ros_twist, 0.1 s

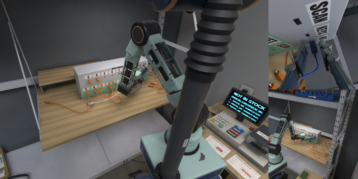R 581 -49 123, 70 -72 1, -2 -1 100, 30. Camera -280 349 583, 78 -29 -56, -33 -94 4

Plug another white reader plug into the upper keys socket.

twist: {linear: {x: -0.080, y: 0.111, z: 0.035}, angular: {x: 0.09, y: 0.05, z: 0.00}}
gripper: {position: 0.030}
